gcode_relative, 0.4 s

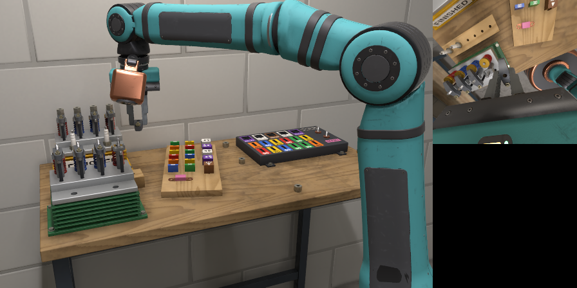R 624 287 222, 0 0 -100, -37 -93 0, 20. Base. Camera -335 613 531, 82 -46 -35, -49 -87 0

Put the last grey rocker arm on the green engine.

G91 G1 X3.0 Y26.3 Z-11.6 A-0.3 B0.1 C6.2 S0.0
